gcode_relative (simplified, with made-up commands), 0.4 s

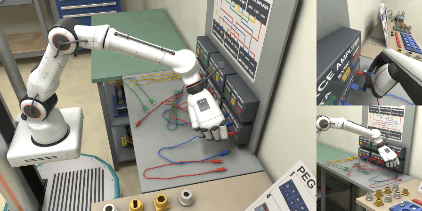R 754 -277 70, 40 9 -91, -2 -99 -11, 5, tips 24 47 155, 25 86 157, 9 62 105, -14 57 94, -31 55 84. Base. Camera 428 -953 775, 11 78 -62, 99 -16 -3

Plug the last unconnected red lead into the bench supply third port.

G91 G1 X-4.7 Y-0.6 Z1.6 A0.0 B0.0 C0.0 S5.1
